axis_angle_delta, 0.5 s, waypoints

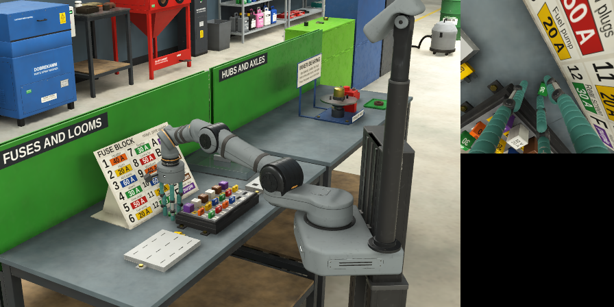R 551 -451 836, 0 -1 -100, 91 -41 0, 44. Base. Camera 426 1730 1875, -4 -94 -35, -100 4 0

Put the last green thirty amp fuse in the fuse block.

position: 0.1 0.0 -0.3; rotation: 0.85 0.29 -0.45 0.2; gripper: 0.0
